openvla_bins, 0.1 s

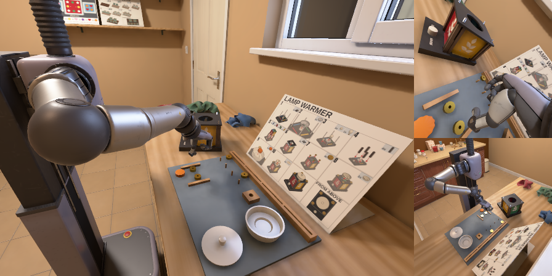R -22 53 682, -3 87 50, 74 -32 59, 28, tips 13 11 90, 13 68 91, 5 37 62, -8 33 55. Base. Camera 458, 2 -88 -47

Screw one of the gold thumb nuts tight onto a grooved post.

126 135 125 127 133 129 89 128 128 128 128 128 128 128 128 128 128 128 128 128 128 128
